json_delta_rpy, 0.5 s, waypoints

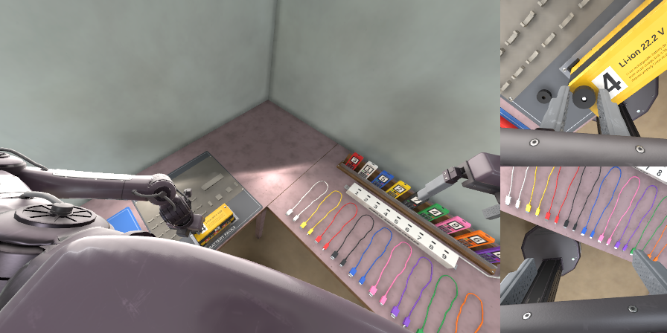R 418 -324 1256, 0 0 -100, 0 -100 0, 110. L 239 298 904, 0 0 -100, 24 -97 0, 31. Base. Head 20 54. Camera 123 25 1609, 54 20 -81, 34 -94 0

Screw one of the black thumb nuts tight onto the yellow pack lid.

{"right": {"position": {"x": -0.2, "y": 0.1, "z": 0.0}}, "left": {"position": {"x": 0.1, "y": -0.3, "z": -0.4}, "rotation": {"roll": 0.0, "pitch": 0.0, "yaw": -0.2}, "grip": 0.22}, "base": {"forward": 0.1, "left": 0.0, "turn_left": 0.0}}
